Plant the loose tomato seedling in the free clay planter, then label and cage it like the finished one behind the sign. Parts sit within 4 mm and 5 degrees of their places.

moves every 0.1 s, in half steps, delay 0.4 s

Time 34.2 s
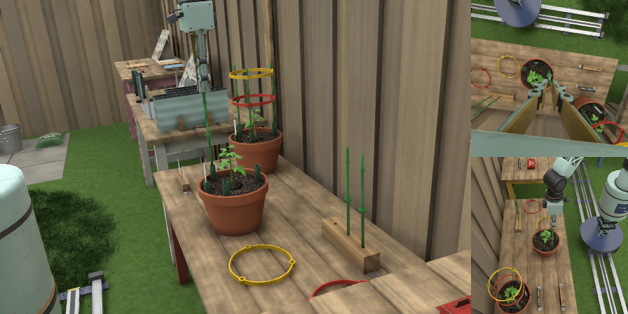C520 R469556575500600500468500595013e414395507

R593494438
R593512436
R595524436
R593532438
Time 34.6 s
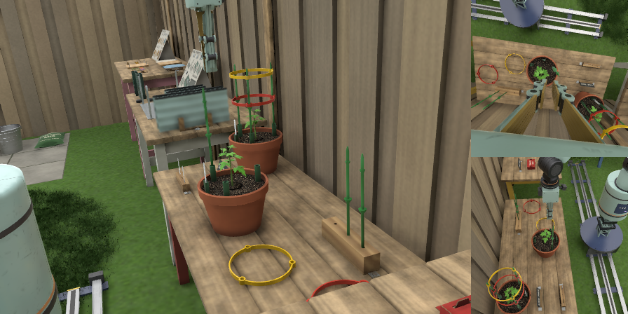C520 R479541569500600501468499595017e413389498

R593536438499500498503
R590542439
R588546440499500496504
R588548440
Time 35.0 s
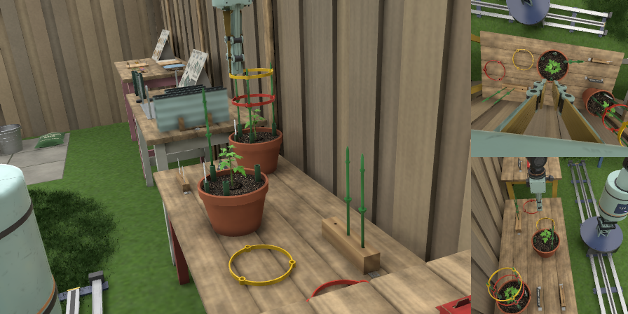C520 R499544556498600501468499595017e424392493

R588550440
R586554442
R583556443
R584556441
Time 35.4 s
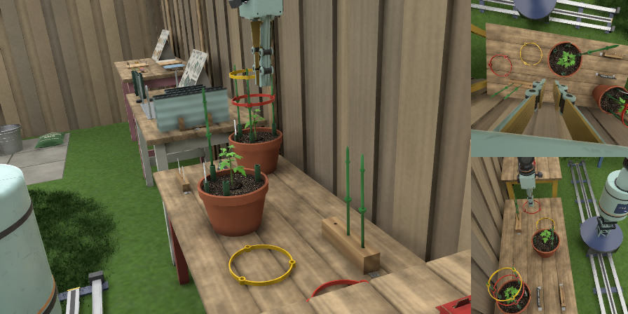C520 R517552544498600501468498595021e437398489

R586556442497500495503
R584556441
R583558443
R584558441
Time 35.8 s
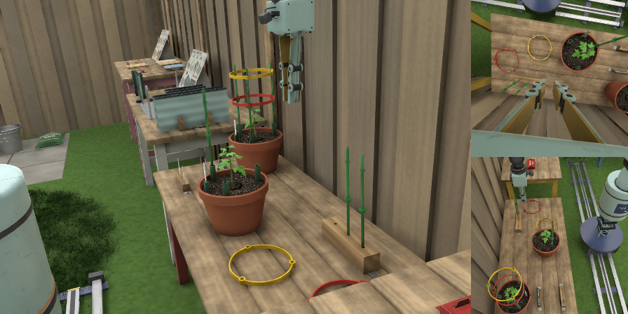C520 R535563532498600501468499595021e451407486

R581558443
R571550448
R558540459
R533522476501500496503
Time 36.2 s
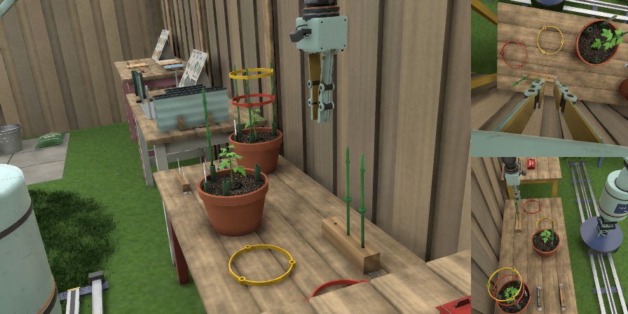C520 R553575519498600500468500595024e465418482

hold
R500502500
hold
R500502500
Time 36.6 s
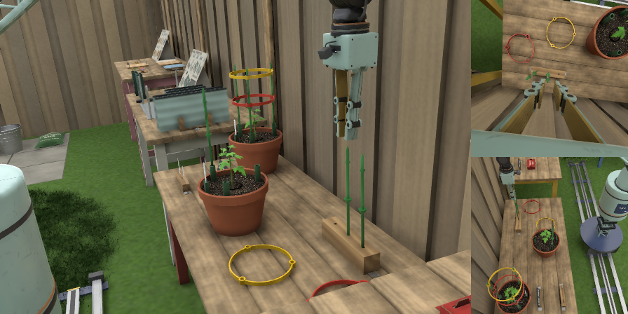C520 R566584510498600500468499595024e477429477

hold
hold
hold
R500516500
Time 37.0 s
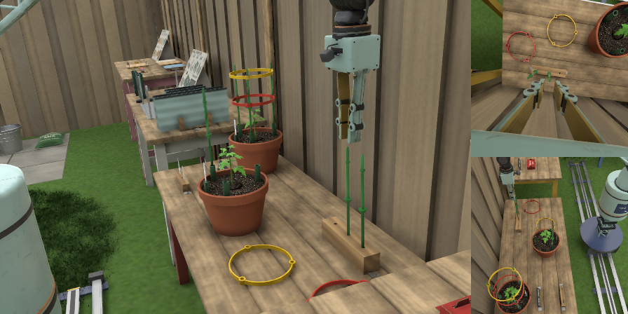C520 R567585509500600500468499595027e478430476

R498534501
R499548502
R500546500
R501542498
R500538500
